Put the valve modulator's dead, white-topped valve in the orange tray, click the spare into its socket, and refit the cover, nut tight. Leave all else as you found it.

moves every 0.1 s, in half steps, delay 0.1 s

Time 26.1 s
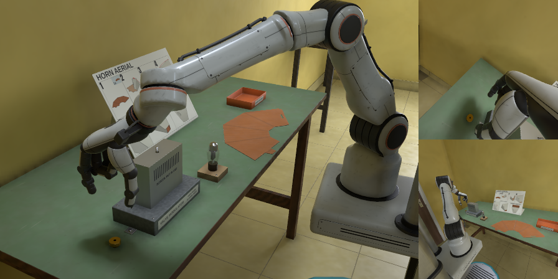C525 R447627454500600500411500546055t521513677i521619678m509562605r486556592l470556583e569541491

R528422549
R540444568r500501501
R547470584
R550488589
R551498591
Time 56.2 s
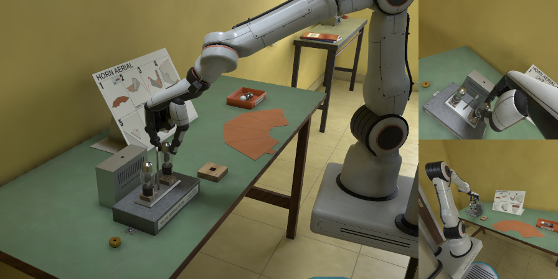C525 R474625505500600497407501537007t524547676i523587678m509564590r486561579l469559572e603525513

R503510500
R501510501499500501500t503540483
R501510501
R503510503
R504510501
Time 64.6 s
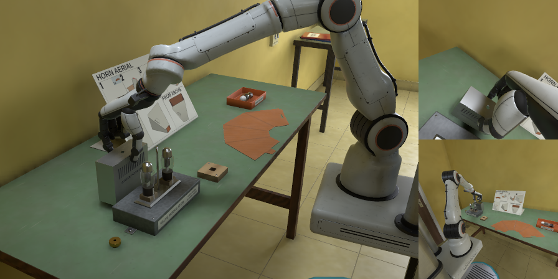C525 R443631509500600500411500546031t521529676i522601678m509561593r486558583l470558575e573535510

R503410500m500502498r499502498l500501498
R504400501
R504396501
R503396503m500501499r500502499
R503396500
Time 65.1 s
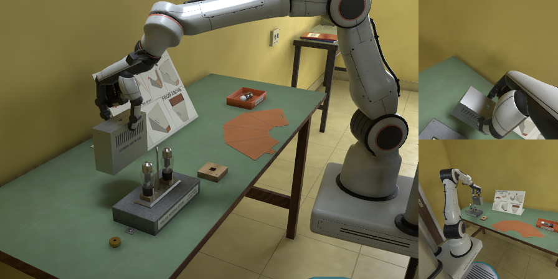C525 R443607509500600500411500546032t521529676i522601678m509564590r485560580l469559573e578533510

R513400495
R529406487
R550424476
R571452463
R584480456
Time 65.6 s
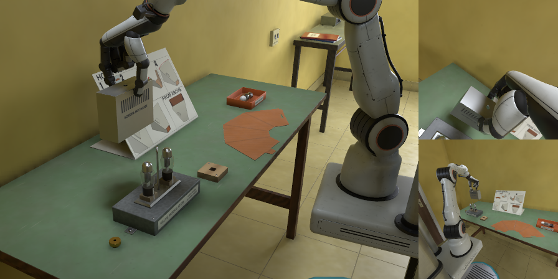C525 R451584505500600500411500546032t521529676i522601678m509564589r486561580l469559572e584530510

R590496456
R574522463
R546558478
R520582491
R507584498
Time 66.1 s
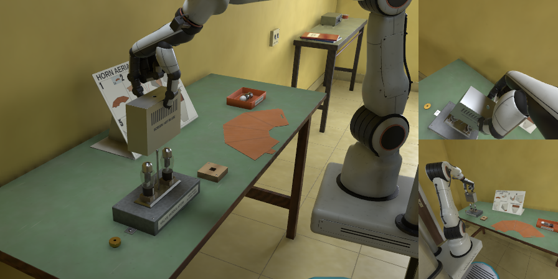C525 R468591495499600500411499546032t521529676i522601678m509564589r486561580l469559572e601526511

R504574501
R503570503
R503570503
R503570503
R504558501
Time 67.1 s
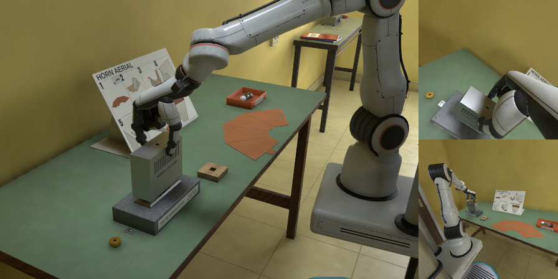C525 R468620495500600500411500546032t521529676i522601678m509564589r486561580l469559572e597526510

R501498501500502500500
R501502501500504500500
R501506501
R503508503
R503508503
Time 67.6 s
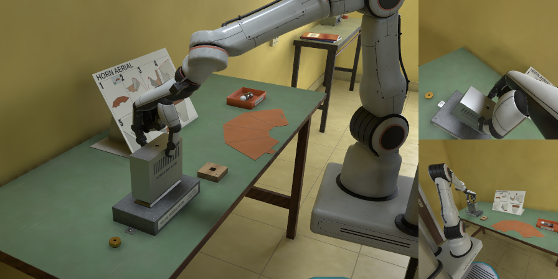C525 R468621495500600500412500547032t521529676i522601678m509564589r486561580l469559572e596527510

R501508501
R501508501
R501508501
R503506503
R504508501
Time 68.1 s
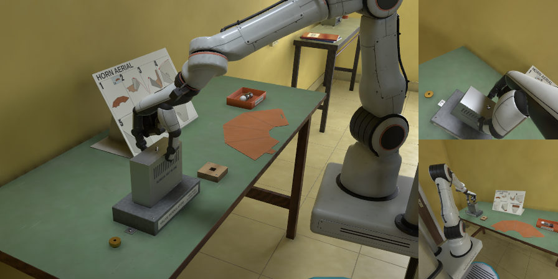C525 R468624495500600500412500547032t521529676i522601678m509564589r486561580l469559572e595527510

R504508501
R501508501
R501496501
hold
hold
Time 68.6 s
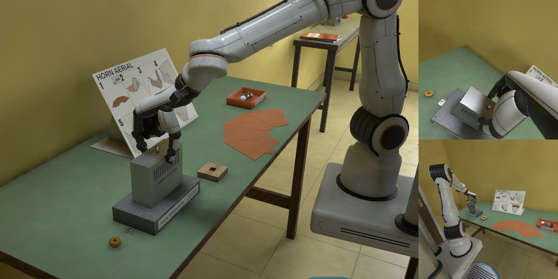C525 R468625496501600500412501547032t521529676i522601678m509564589r486561580l469559572e595527509

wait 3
R501500501t502516497i502484497
Rt500504500i500496500
R504502501t500499500i500501500
Rt500499500i500501500
Rt500498500i500501500
R501498501t500497500i500501500
R501490501t500494500i500507500m500499504r500499502l500499502
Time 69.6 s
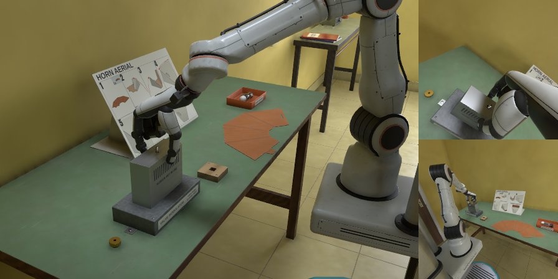C525 R468626496500600500412500547036t521527677i521604678m509564589r486561580l469559572e595527509

R501482501i500510499m500499508r500500505l501496504
R503468503i500507500m500499508r500499506l500499506
R501456499i500502500m500500508r500495507l501499504
R493444482m500499507r500496506
R481442459m500499506r500499506l501500502
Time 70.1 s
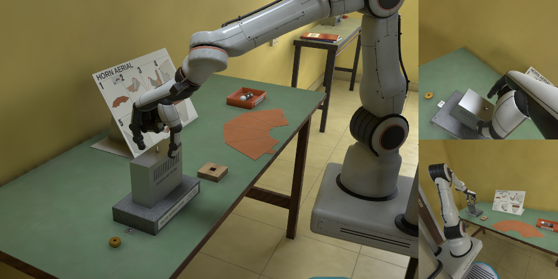C525 R468620495500600500412500547045t521521677i521613678m509563599r486559587l469557578e596527510

R465462433m500499504r500501504l500500502
R454486415r500500503l500500502
R450500405l500500502
R450502405r500500501l501500502
R451512406l501500502
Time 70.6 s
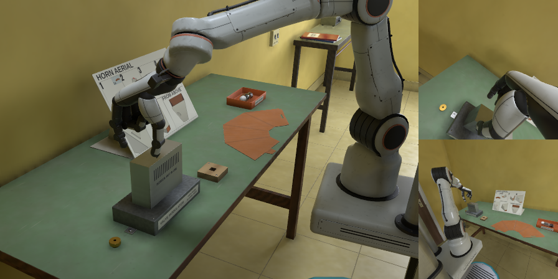C525 R458612477501600500412501548045t521521677i521612678m509562605r486557593l469557581e585530503

R457530415l500500502
R465558430l500499502
R475582451497498503500
R488598475l501499501
R497602494
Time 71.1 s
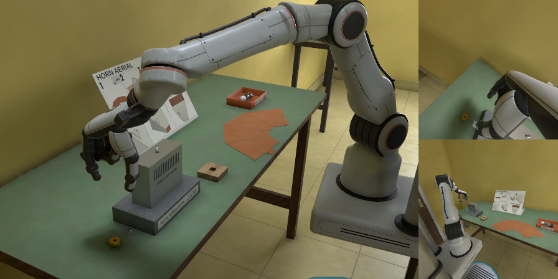C525 R448624455501600501412501547045t521521677i521612678m509562605r486557594l469556584e570541491

R501604501
R503594503
R503570503
R503544503
R503518503
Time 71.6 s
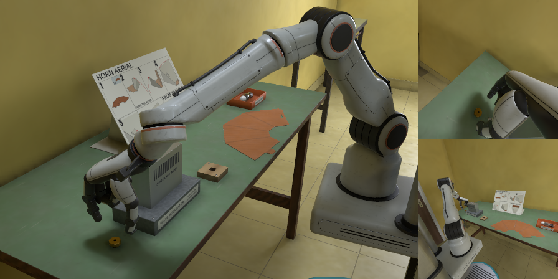C525 R447650454501600500412501547045t521521677i521612678m509562605r486557594l470555585e564546488

hold
hold
hold
R501510501t500503500i500497500
R501524501t500509500i500492500
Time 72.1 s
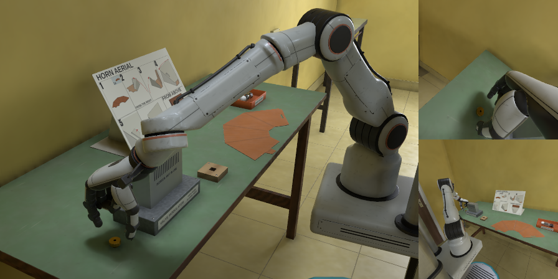C525 R447652454500600500412500547045t521521677i521612678m509562605r486557594l470555585e563546488

R504534501t500512500i500488500
R503530500t500501500i500499500
R503522500t501506499i501493499m500500499r500500498l500500499
R503514503t500501500i500497500m499500500r499500500l501500500
R503506503t500504500i500495500r500500501l500500501
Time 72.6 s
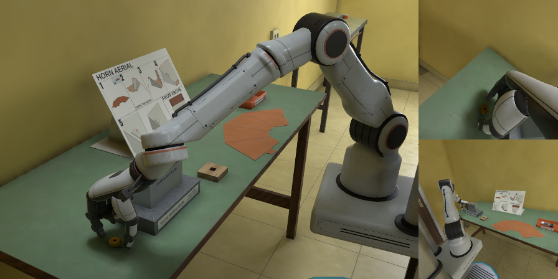C525 R447660454500600500412500547032t521529676i522604678m509562605r486557593l470555584e561549487

R501500501t500503500i499498500m500500501r500500501l500500501
Rt501508499i501492499m500500499r500500498l500500499
Rt501517496i502482496m500500496r500500496l501500496
Rt501518496i502481495m500500495r500500496l502501496
Rt500508499i500492499m500500495r500500496l502501496
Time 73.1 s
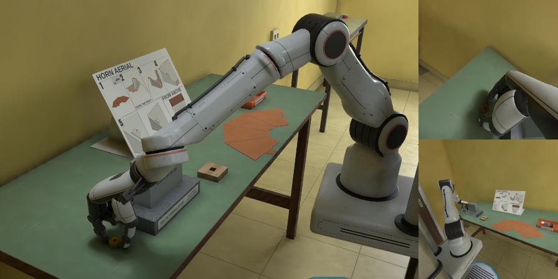C525 R447661455500600500412500547014t522541675i523591677m509561603r486557592l470555583e561549487

Rt500506499i500495499m500500495r500500496l501501496
R501488501t501508499i501493499m500500496r500500496
R503478500t501510498i501491498m500500496r500501496l500500497
R503460500m500500496r500501496l500500497
R503444503t501510498i501489497m500500496r500501496l500501497
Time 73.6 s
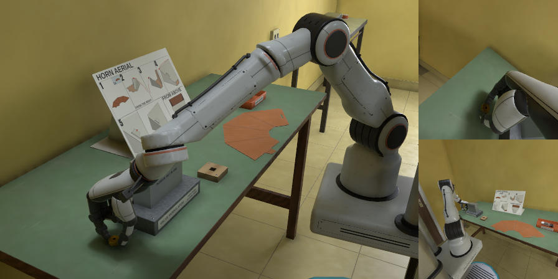C525 R447659454500600500412500547009t522545675i523588677m509562596r486557586l470557577e562548487

R503420503m500501496r499501496l500501497
R501402501t501511497i501489497l500501498
R503394500i501489497m500502498r499502498l500501498
R504396501
R503394503
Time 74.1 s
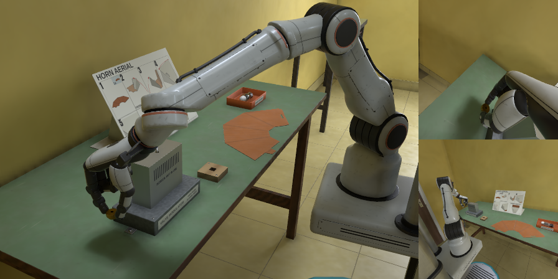C525 R447638455500600499412500547009t522545675i522588677m509563590r486559580l469558573e567543490

R504394507i502488497r500502499l500501500
R515406525
R526418548
R538444570
R547468581
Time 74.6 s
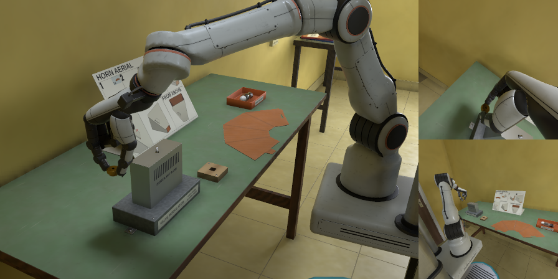C525 R450613460500600500412500547010t522545675i522588677m509564589r486561579l468559572e575537495

R550488589
R551494591
R551498591
R549500588
R541508573
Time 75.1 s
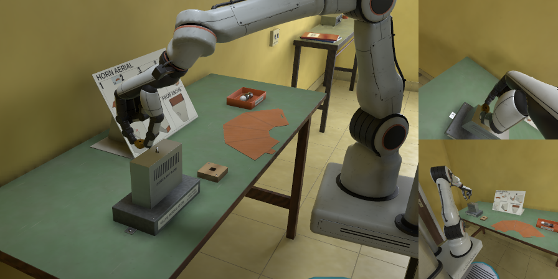C525 R462609483500600499411500546010t522545675i522588677m509564589r486561579l468559572e591528507

R531518554
R518524531
R509524514
R503514503t500511497
hold
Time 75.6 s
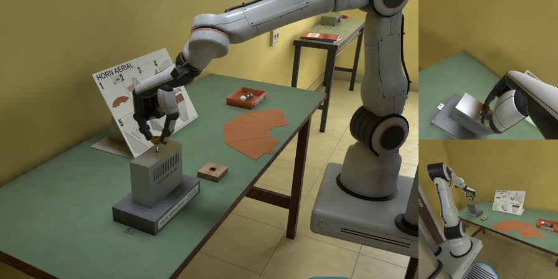C525 R468613495500600499411500546010t522545675i522588677m509564589r486561579l468559572e599526511

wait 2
R503498503
hold
R503500503
hold
R503502503
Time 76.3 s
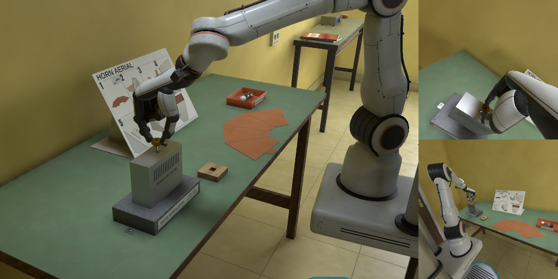C525 R468614496500600499412500547010t521545675i522588677m509564589r486561579l468559572e598526510

R501506501
R501508501
R503510500
R504510501
R504510501
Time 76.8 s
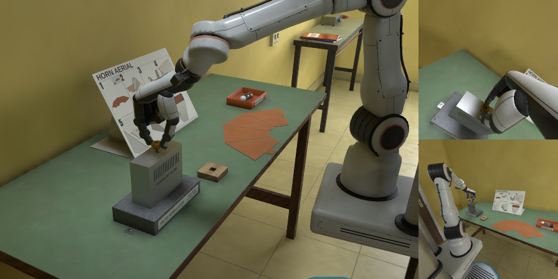C525 R468617495500600500412500547010t521545675i522588677m509564589r486561579l468559572e598526510

R503508503
R501510501
R503498503
R503496503
hold
